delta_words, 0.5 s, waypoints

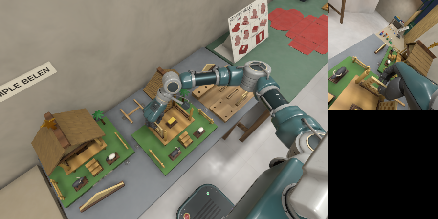R -56 735 362, -2 100 0, -74 -2 -67, 6, tips 14 34 124, 24 56 125, 6 55 126, -10 40 61, -21 39 54. Base. Camera 897, -2 86 51, 100 2 0

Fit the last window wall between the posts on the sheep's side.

R right 12 up 48 away 4 cw 2 open 24t500490500i500514500m500513500r500500504l500501505 B500500500
